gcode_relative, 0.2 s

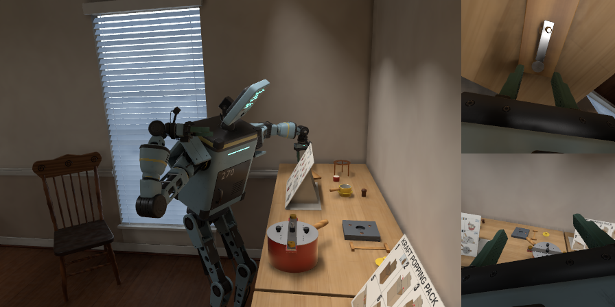R 255 -320 525, 81 59 -7, 57 -74 35, 110. L 23 831 73, 1 -1 -100, -61 -79 0, 47. Base. Camera 1296 -1366 838, -64 72 -27, 76 65 -5

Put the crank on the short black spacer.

T2 G91 G1 X0.2 Y-0.5 Z-2.7
